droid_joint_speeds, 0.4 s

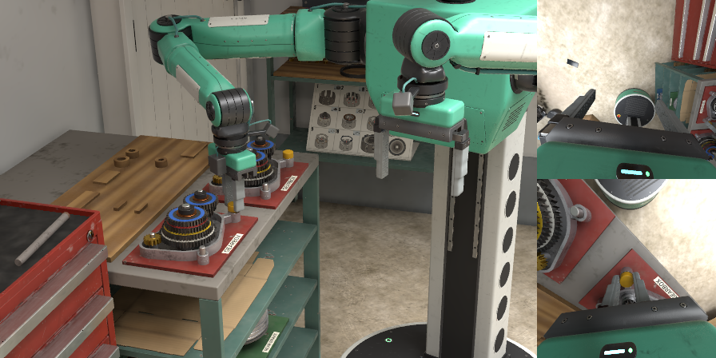R joints 87 64 -97 125 -97 83 80, 458 -288 49, 0 0 -100, 32 95 0, 24. L joints 115 35 -101 76 -71 98 -139, 675 236 307, 0 0 -100, 0 -100 0, 110. Torso joints 602. Base. Camera 1765 771 836, -74 -55 -40, -58 81 -3

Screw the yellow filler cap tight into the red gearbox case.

[-0.04, 0.00, 0.05, -0.01, 0.01, 0.03, 1.95, 1.00, 0.00, 0.00, 0.00, 0.00, 0.00, 0.00, 0.00, 0.00, -0.001, 0.000, 0.000, 0.000]
